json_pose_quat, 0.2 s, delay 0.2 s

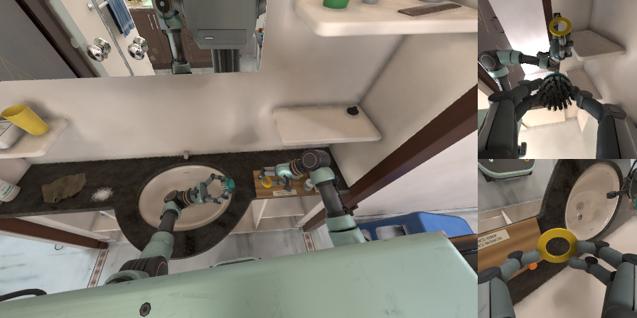R 451 -179 959, 21 54 -82, 16 81 57, 44, tips 0 -33 131, 12 34 132, -12 22 128. L 422 1 1011, 0 -93 37, 99 7 16, 39, tips 0 28 145, 12 -28 146, -12 -28 146. Base. Camera 125 -11 1604, 57 -8 -82, -14 -99 0
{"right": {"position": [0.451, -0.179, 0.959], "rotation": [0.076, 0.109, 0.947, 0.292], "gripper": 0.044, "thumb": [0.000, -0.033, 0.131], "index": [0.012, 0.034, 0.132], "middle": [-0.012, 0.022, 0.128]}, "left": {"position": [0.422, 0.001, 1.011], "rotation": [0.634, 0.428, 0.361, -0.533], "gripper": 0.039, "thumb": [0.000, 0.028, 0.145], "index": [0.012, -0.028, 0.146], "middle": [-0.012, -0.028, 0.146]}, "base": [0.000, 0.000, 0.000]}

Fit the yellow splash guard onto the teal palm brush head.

{"right": {"position": [0.446, -0.127, 1.001], "rotation": [0.076, 0.076, 0.893, 0.437], "gripper": 0.030, "thumb": [0.000, -0.024, 0.127], "index": [0.012, 0.021, 0.128]}, "left": {"gripper": 0.024, "thumb": [0.000, 0.004, 0.136], "index": [0.012, -0.009, 0.140], "middle": [-0.012, -0.008, 0.140]}}
